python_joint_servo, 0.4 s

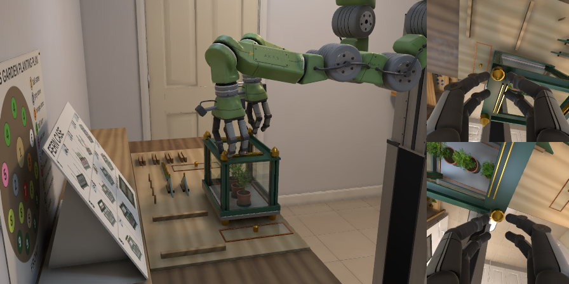R joints -19 -4 91 22 118 150 -154, 498 -58 225, -8 -3 -100, 36 -93 0, 27, tips 18 -22 147, 18 21 147, -18 21 147, -18 -21 146. L joints -3 38 50 13 52 -135 156, 640 163 225, -8 -2 -100, 21 -98 0, 27, tips 19 22 147, 18 -22 146, -18 -21 147, -18 21 146. Torso joints 848. Base. Camera 942 1194 550, -23 -93 -27, -97 24 -1
right.servo_j([-0.325, -0.070, 1.591, 0.376, 2.062, 2.615, -2.688])
right.gripper.move(0.027)
right.move_thumb(0.018, -0.022, 0.147)
right.move_index(0.018, 0.021, 0.147)
right.move_middle(-0.018, 0.021, 0.147)
right.move_ring(-0.018, -0.021, 0.146)
left.servo_j([-0.053, 0.663, 0.875, 0.235, 0.901, -2.354, 2.720])
left.gripper.move(0.027)
left.move_thumb(0.019, 0.022, 0.147)
left.move_index(0.018, -0.022, 0.146)
left.move_middle(-0.018, -0.021, 0.147)
left.move_ring(-0.018, 0.021, 0.146)
torso.move(0.848)
base.move(0.000, 0.000, 0.000)

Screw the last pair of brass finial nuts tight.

right.servo_j([-0.325, -0.063, 1.588, 0.370, 2.062, 2.615, -2.690])
right.gripper.move(0.019)
right.move_thumb(0.019, -0.017, 0.147)
right.move_index(0.018, 0.016, 0.147)
right.move_middle(-0.018, 0.016, 0.147)
right.move_ring(-0.018, -0.016, 0.146)
left.servo_j([-0.053, 0.662, 0.874, 0.236, 0.901, -2.354, 2.715])
left.gripper.move(0.020)
left.move_thumb(0.019, 0.016, 0.147)
left.move_index(0.018, -0.017, 0.147)
left.move_middle(-0.018, -0.016, 0.147)
left.move_ring(-0.018, 0.017, 0.147)
